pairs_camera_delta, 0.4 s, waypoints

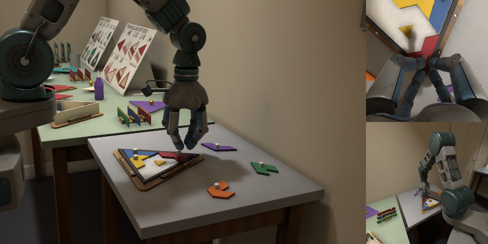R 3 49 1002, -3 95 30, 54 -24 81, 16, tips 0 -18 158, 18 0 158, 0 18 158, -17 0 158. Base. Camera 402, 3 -95 -30

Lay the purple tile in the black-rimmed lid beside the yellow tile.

position x=+83 y=-15 z=+67 rotation rx=-0.7 ry=+22.9 rz=+7.0 grip=+1 index index_x=+1 index_y=+0 index_z=+0 middle middle_x=+0 middle_y=+0 middle_z=+0 ring ring_x=+0 ring_y=+0 ring_z=+0 | base forward=+0 left=+0 turn_left=+0.0
